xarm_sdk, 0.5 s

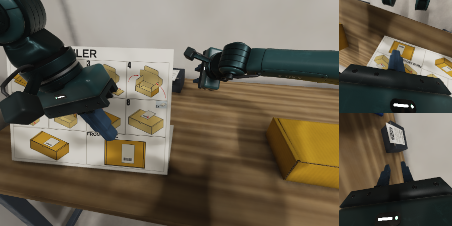R 659 -75 138, 81 26 -52, 56 -13 82, 30. L 341 125 157, 11 -31 -95, 10 95 -30, 0. Base. Head 2 36. Camera 117 3 369, 81 3 -59, 4 -100 0
right.set_servo_cartesian([659.1, -75.0, 138.0, 122.6, -14.5, 98.7])
right.set_gripper_position(232)
left.set_servo_cartesian([340.7, 124.7, 156.8, -162.6, 7.5, 176.5])
left.set_gripper_position(0)
base.move(0.0, 0.0, 0.0)
head.move(2.1, 36.0)

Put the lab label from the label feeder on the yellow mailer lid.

right.set_servo_cartesian([696.7, -28.4, 130.7, 117.1, -14.8, 103.2])
left.set_servo_cartesian([340.8, 124.7, 156.7, -162.5, 7.4, 176.5])
base.move(0.0, -0.1, 0.0)
